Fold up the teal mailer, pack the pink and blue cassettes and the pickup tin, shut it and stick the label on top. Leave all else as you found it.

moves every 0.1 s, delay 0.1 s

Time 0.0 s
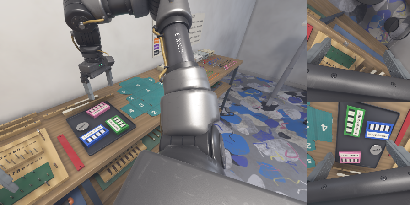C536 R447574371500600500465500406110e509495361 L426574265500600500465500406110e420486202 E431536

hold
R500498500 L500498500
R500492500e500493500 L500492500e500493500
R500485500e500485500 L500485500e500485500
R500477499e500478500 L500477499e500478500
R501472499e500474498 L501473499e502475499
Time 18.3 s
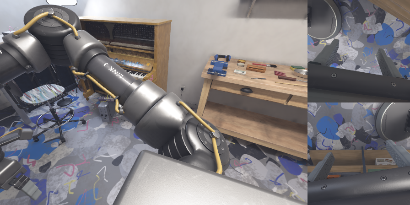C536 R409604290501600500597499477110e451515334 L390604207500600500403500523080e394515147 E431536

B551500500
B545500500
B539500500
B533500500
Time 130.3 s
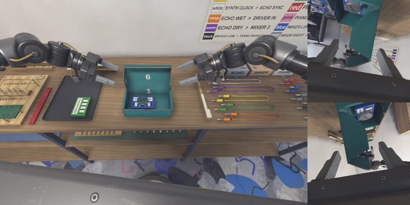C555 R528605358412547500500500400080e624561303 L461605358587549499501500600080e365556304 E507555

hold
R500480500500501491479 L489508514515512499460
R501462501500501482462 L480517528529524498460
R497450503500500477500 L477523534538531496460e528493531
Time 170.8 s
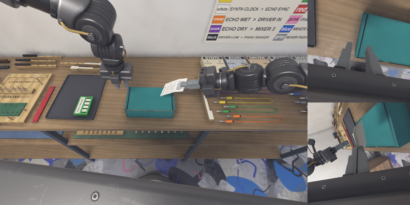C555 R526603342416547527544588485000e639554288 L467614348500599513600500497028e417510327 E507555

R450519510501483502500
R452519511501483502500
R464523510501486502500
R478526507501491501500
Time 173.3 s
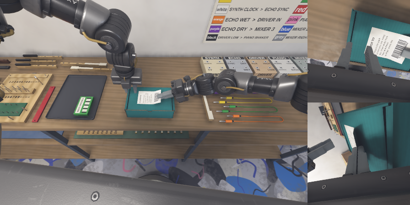C555 R506630348410544502544590499000e613571308 L477621348500599513600500497028e426516332 E507555

L532519498e533517507
L525519499e527516505
L518519499
L510517500
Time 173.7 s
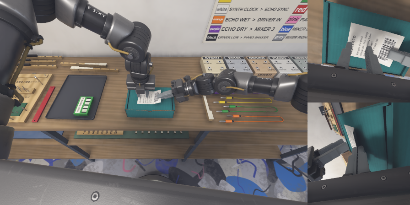C555 R506630348410544502544590499000e613571308 L489628348500599514600501497028e440521334 E507555

R500499500500500500516 L504514500
R500498499 L500509500
R500497499
R500495500
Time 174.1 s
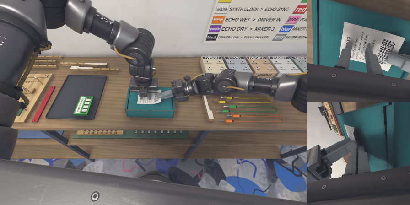C555 R506629348410544503544590499009e613571308 L491632348500599514600500497028e443525335 E507555

R503498500
R507498500 L500504500
R510497500
R516497500
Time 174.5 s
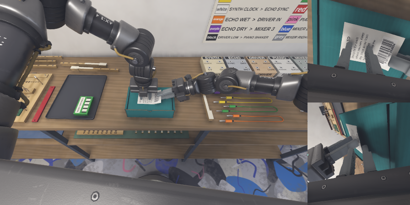C555 R507628348410544502544590499016e614570308 L491632348500599514600500497028e443526336 E507555

R521497500 L499504500
R524498500
R523498500
R515499500
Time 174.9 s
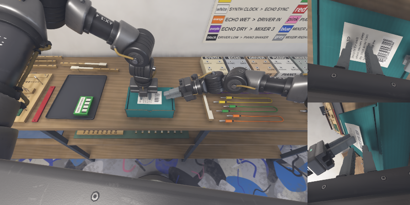C555 R515626348410544502544590499016e619569305 L491632348500599514600500497028e442526336 E507555

hold
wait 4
R500501501
hold
R500501501
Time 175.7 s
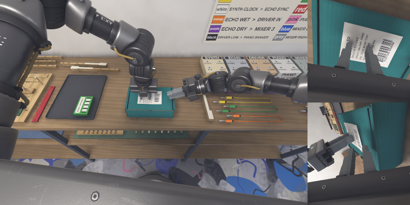C555 R518626347410544502544590499016e622568303 L491632348500599514600500497028e442526336 E507555

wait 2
R512493501500500500524 L504495500
R524485500 L509489500
R532478500e522480486 L518488500
R532477497500500500534e521479486 L523494498
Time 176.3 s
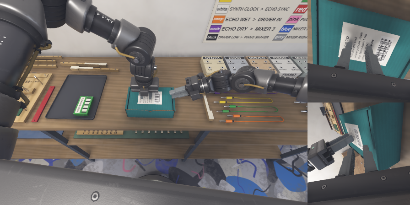C555 R521625348410544502544590499018e625566301 L492631348500599513600500497028e444524335 E507555

R531474498 L522501498
R529471499 L516506499
R528467500 L509510500
R526467500 L503511500
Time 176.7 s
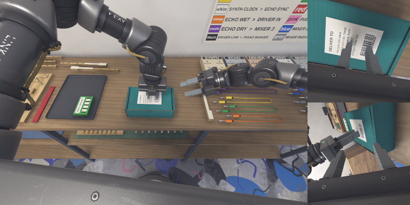C555 R533616347410544503544590499060e633558296 L500630348500599514600501497028e451525335 E507555

R518477499 L500508500
hold
hold
hold
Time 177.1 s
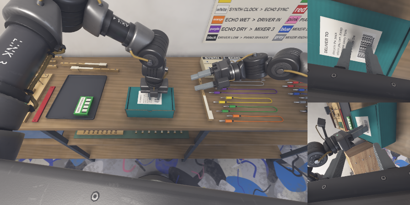C555 R542605347410544503544590499060e637553291 L501632348500599514600500497028e452527335 E507555

hold
L495486500
L489469500500500500532
L475461498e472466493
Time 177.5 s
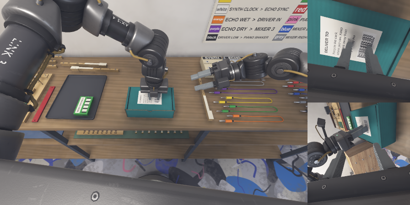C555 R542605347410544502544590499060e637553291 L501631348500599513600500497028e451526335 E507555

L461467494
L450473492
L447476492
L446477492
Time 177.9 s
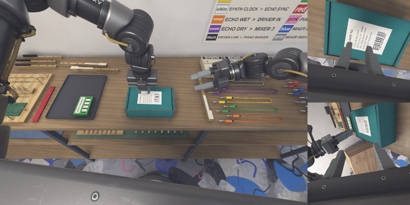C555 R542605347410544502544590499060e637553291 L488618346500599514600500497028e437514332 E507555

L447477492e447480483
L447477491e447481480
L451479491e450484478
L467486494
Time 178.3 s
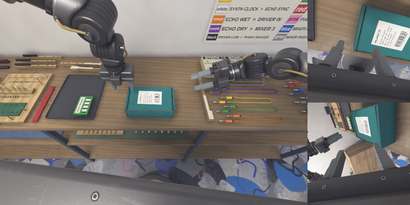C555 R542605347410544502544590499060e637553291 L470610343501599514600500497060e415507325 E507555

hold
hold
hold
hold
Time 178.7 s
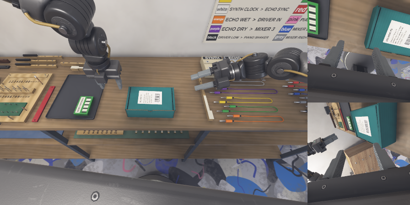C555 R542605347410544502544590499060e638553291 L459605341500599514600500497060e407504322 E507555

hold
L498500500
L498500500
hold
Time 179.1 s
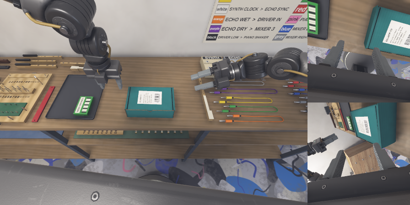C555 R542605347410544502544590499060e638553291 L459605341500599514600500497060e407504322 E507555

hold
hold
hold
hold
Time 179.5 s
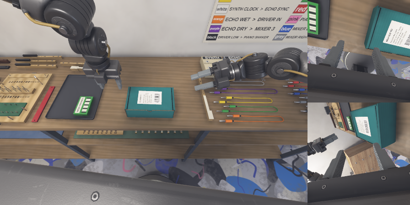C555 R542605347410544502544590499060e637553291 L458605341500599514600500497060e407504321 E507555

hold
hold
L500500500
hold
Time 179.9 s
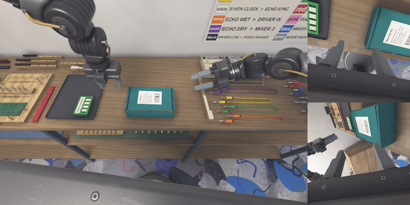C555 R542605347410544502544590499060e637553291 L458605341500599514600500497060e407504321 E507555

hold
hold
hold
hold
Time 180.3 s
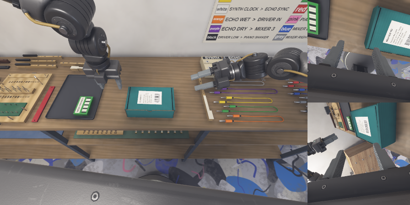C555 R542605347410544502544590499060e637553291 L458605341500599514600500497060e407504321 E507555

done
